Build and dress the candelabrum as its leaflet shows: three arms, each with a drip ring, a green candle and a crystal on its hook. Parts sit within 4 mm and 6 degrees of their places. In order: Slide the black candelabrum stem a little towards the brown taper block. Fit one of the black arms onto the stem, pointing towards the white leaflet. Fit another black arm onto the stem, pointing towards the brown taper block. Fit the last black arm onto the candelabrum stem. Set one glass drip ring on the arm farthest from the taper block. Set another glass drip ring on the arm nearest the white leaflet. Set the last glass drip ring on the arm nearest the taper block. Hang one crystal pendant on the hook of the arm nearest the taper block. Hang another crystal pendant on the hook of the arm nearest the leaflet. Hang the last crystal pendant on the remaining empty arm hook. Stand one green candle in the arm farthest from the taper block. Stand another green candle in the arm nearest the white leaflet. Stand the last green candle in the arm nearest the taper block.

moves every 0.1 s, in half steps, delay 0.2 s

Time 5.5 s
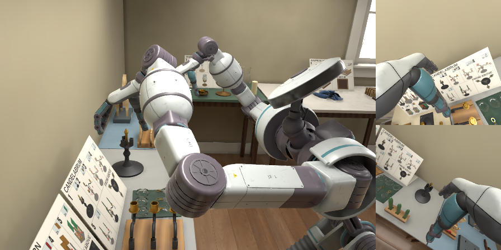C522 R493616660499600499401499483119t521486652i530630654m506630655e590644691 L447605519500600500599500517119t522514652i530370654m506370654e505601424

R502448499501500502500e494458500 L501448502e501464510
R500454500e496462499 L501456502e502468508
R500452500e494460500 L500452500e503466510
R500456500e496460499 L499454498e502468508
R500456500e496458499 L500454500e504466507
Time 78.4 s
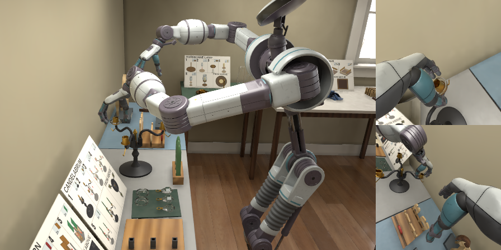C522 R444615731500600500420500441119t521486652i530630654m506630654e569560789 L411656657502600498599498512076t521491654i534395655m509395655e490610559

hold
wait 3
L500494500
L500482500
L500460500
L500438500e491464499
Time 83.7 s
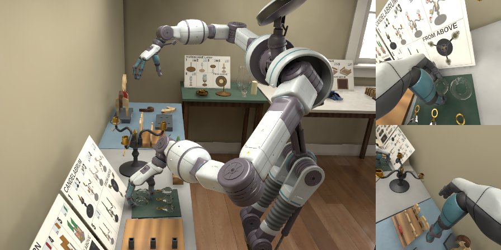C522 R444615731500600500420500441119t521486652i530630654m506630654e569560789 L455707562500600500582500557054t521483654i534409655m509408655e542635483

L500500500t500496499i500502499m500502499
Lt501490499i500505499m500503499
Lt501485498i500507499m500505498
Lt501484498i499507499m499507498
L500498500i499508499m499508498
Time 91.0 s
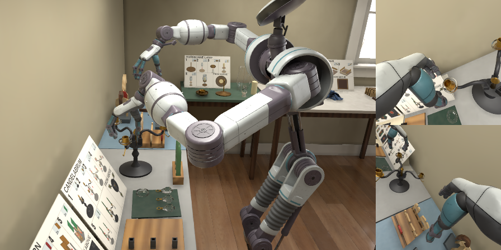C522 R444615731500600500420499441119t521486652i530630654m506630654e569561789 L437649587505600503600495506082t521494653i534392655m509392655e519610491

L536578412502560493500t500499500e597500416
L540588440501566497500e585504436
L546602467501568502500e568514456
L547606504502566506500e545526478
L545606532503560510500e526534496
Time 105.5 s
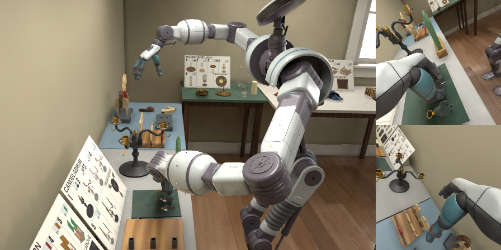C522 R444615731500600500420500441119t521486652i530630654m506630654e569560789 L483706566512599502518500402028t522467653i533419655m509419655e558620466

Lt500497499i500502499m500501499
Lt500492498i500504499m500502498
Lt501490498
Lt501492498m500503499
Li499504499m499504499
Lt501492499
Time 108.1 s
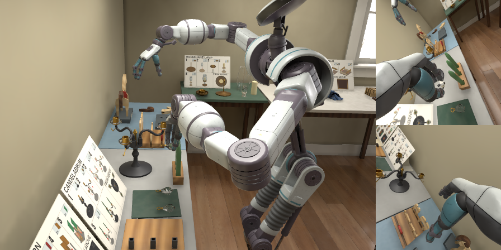C522 R444615731500600500420500441119t521486652i530630654m506630654e569560789 L485655601486599496534501406025t522465653i533420655m509420654e540612473

L515448615493490519500e391512607
L520458617491488519500e388514627
L527478621490488522500e392522646
L533500622486488523500e401526662
L540532615484488524500e420534669
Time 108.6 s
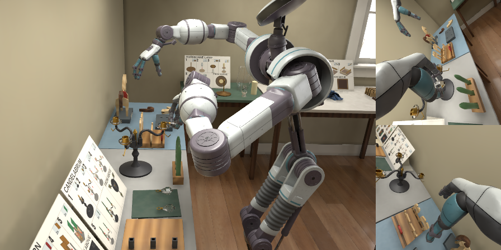C522 R444615731500600500420500441119t521486652i530630654m506630654e569560789 L489643630471595488543501410025t522465653i533420655m509420654e513616501

L543556604482488524500
L542580588480490523500
L535590573480492523500
L520598557481492520500e491538607
L506592540483494518500e499528578
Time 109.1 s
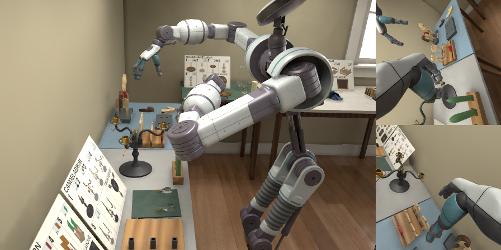C522 R444615732500600500420500441119t521486652i530630654m506630654e569560789 L498659655454583469552497415025t522465653i533420655m509420654e500627540

L491568518489496512500e502516539
L486542502494498506500
L490520495
hold
hold
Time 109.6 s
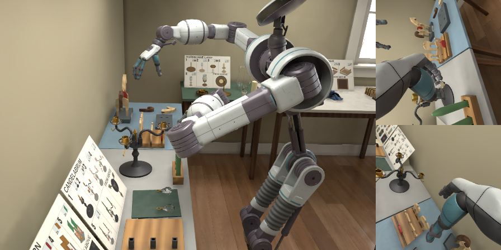C522 R444615731500600500420500441119t521486652i530630654m506630654e569560789 L496671658449576461556495417025t522465653i533420655m509420654e499631550

hold
hold
hold
L496504499
L491508497
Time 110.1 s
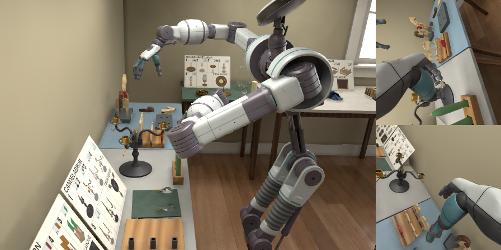C522 R444615732500600500420500441119t521486652i530630654m506630654e569560789 L496671659449577461555495417025t522465653i533420655m509420654e499631550

L484514495502498499500
L477516493
L472520492503498501500
L473518494
L479518492
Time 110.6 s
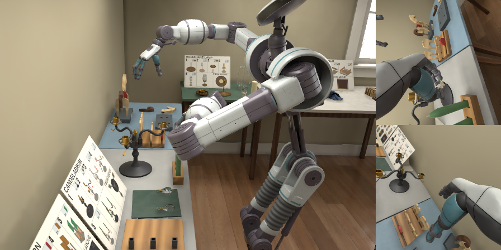C522 R444615731500600500420500441119t521486652i530630654m506630654e569560789 L491675657449577461557496418025t522465653i533420655m509420654e500632547

L483514493
L486514494500498500500
L486514496
L486514494503498501500e503498491
L485516492503498503500e504500486
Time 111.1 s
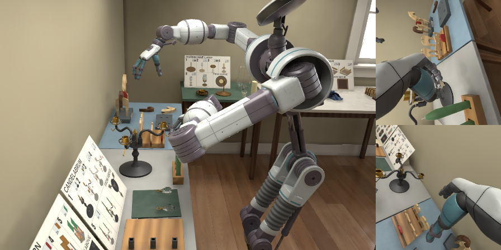C522 R444615731500600500420500441119t521486652i530630654m506630654e569560789 L486679656449577461557496418025t522465653i533420655m509420654e501632544

L485514492505496503500e505504488
L485516492505496503500e507508489
L483514493505494503500
L482514491503496503500
L487512493503496501500
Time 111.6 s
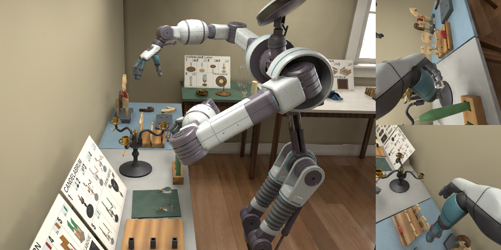C522 R444615731500600500420500441119t521486652i530630654m506630654e569560789 L483682654449577462560500420025t522466653i533420655m509421653e503633541

L490508495503498501500
hold
hold
hold
R500510494503502503500t500503501i500497501m500496500 Lt500495499i500502500m500502500
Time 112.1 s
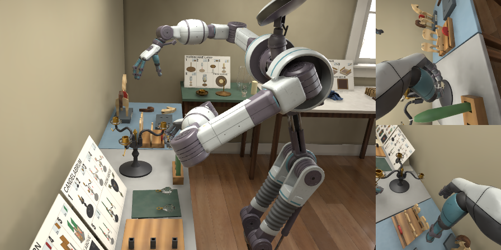C522 R444615731500600500420500441119t521486652i530630654m506630654e569560789 L481683653448577462561502421024t522465653i533421654m509421654e504634540

R501512483507506508500t500506501i500493501m500493500 Lt500501500i500500501m500501500
R505490456518516517500t500509501i500491501m500490500 L499504498i500499500m500499500
R507452433528526529500t500510500i500490500m500490500 L502504499
R506424417533532534500t500510500i500491500m500490500 L510496505t501500500i500498500m500499500
R499418415534532529500t500511500i500490500m500490500e459412475 L521488514t500501500i500498500m500499500
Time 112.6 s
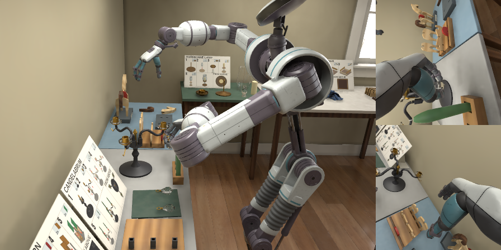C522 R444613725490599511414497449103t522496653i530619655m506620654e571560789 L481684653448577462561502421027t522467653i533421654m509419654e504634540

R480424416529534518500t500511500i500490500m500489500e421386453 L535478527t500505500i500495500m500494500
R462440418521534506500t500511500i500490500m500489500e391384433 L547472536t500509500i500491500m500490500
R437464423507534489500t500511500i500490500m500489500e373388414 L552452532502504493500t500511500i500488500m500488500
R417486429492532475500t500511500i500489500m500489500e371402402 L551434518505508484500t500509500i500489500m500490500
R404502440477530467500t500510500i500495500m500495500 L538416482506512473500
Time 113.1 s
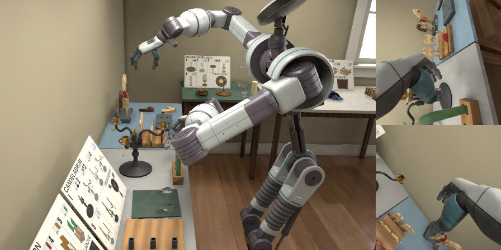C522 R438596705486593535403495475069t522513653i530603655m506602654e550535776 L491678659449578463561502420045t522475653i533411655m509409654e503636548

R399514445469530466500t500502500i500496500m500495500 L523412447507512460500e496462426
R402518453467528466500t500502500i500496500 L506412419504512453500i500499500e503452394
R409516455466526471500t500499500i500497500m500499500 L498416406503510449500e512450383
R431514465475520480500t500508499i500494499m500497499 L490430394503508449500e525456377
R456506478484512490500t500501500i500499500m500499500 L486440387502506453500
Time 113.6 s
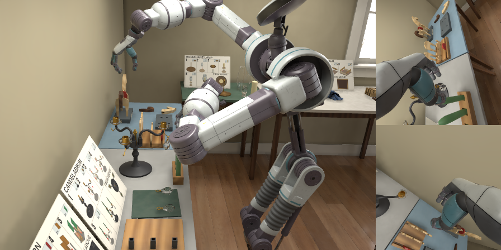C522 R414599689523597508403524499053t522521653i530594655m506595654e522525753 L497656644477593471549486414057t522481653i533404655m509403654e503627530

R482500489t500503500i500498500m500498500 L482460380503508461500
R497496497498502501500t500498500i500502500m500500501 L481476376503508468500
Rt500499500 L478498373505510475500
L474514374505510484500
L470530375508512491500
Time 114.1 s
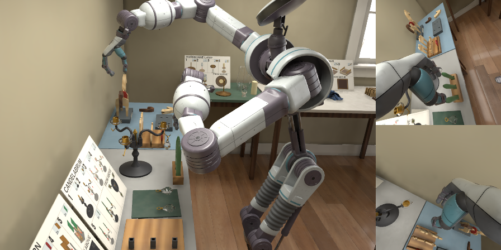C522 R410600686526596503404526502049t522523653i530593655m506593655e517526748 L495649618501597475538477410057t522481653i533404655m509403654e516619499

L469538380507512496500
L470546384508514500500
L472552387509514503500e602482416
L470556390512514505500
L471558392512512505500
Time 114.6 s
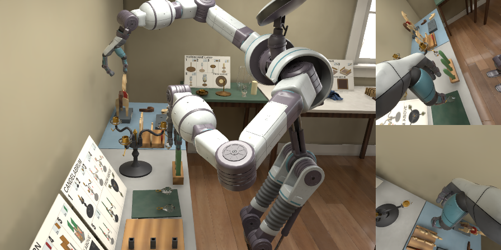C522 R410600686526597503403526501050t521523653i530593654m506593655e517526748 L487660586500599483525484405057t522481653i533404655m509403654e542616473

L472562396512512505500
L473562399510512505500
L473564406510514505500
L474566410510514505500
L477570419509512503500
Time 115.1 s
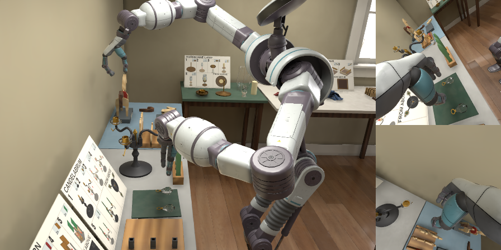C522 R410600686526597503403526501050t521523653i530593654m506593655e517526748 L480674563495600493515494401057t522481653i533404655m509403654e562613461

L478572429508512500500
L485564452506510498500e505512503
L490550476501506497500e497510505
L496528493
hold
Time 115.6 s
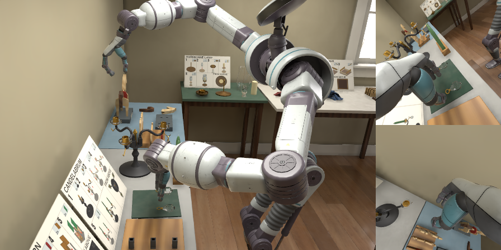C522 R410600686526597503403526501050t521523653i530593654m506593655e517526748 L476691548495600500506500400057t522481653i533404655m509403654e568616460

L501502502500500500500
hold
L500500500
L503504501t500497500i500503500m500502500
L509510503500496500500t500495500i500505500m500504500
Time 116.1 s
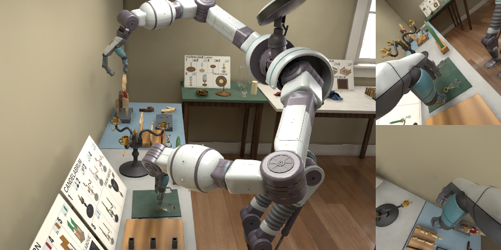C522 R410600686526597503403526501050t521523653i530593654m506593655e517526748 L476691548495600500506500400057t522481653i533404655m509403654e567616461

L521522506500490500500t500495500m500504500
L532538509500484500500t500496500i500505500m500504500
L539548511500484500500t500496500i500505500m500504500
L534552508500488500500i500505500m500504500
L525546505t499497500i500505500m501504500
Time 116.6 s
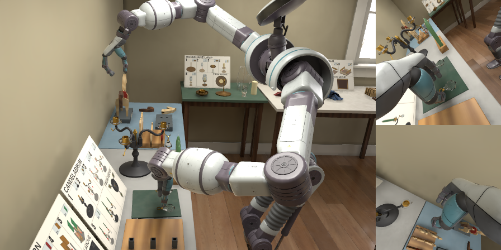C522 R410600686526597503403526501050t521523653i530593654m506593655e517526748 L482699550496600499516500401043t522474653i533412655m509410654e572617460

L516536504t499497500i500505500m501504500
L509524503t500496500i500505500m500504500
Lt500496500i500505500m500504500
L502504499t500496500i500505500m500504500
Lt500496500i500505500m500504500
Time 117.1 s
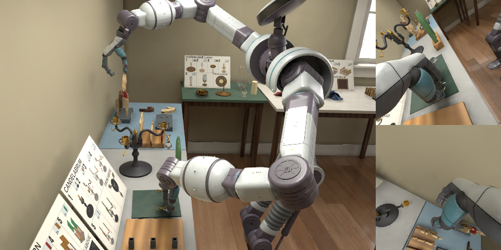C522 R410600686526597503403526501050t521523653i530593654m506593655e517526748 L485706551496600499517500402031t522469653i533420655m509416654e574619460

Lt500501500i501500500m500504500
Lt500501500i500499500m500504500
Lm500504501
Lm500504500
Lt500498500i500502500m500500499
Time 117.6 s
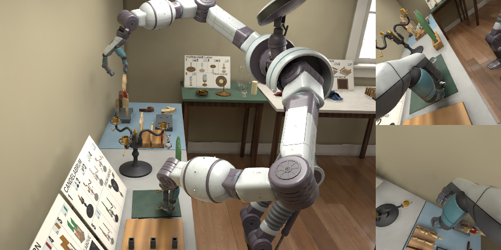C522 R410600686526597503403526501050t521523653i530593654m506593655e517526748 L485706551496600499517500402028t521470653i534420655m509422655e574619460

Lt501493499i500504499m500501499
hold
Lt501493499m500503499
L500494500t500492499i499504499m499504499
L501486502
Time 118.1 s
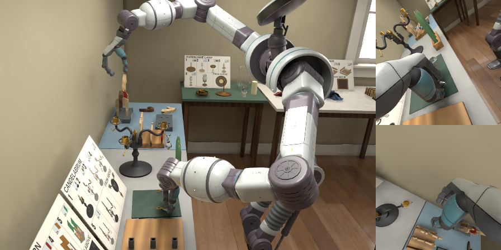C522 R410600686526597503403526501050t521523653i530593654m506593655e517526748 L485706551496600499517500402026t521468653i534421655m509422654e574619460

L500472500t501491498i499506499m500505499
L498460501501502502500
L478448511499518509500t501490498m500505498
L453444525498538520500i499506498e456500514
L430446536498552526500t501488497m499505498e434510524
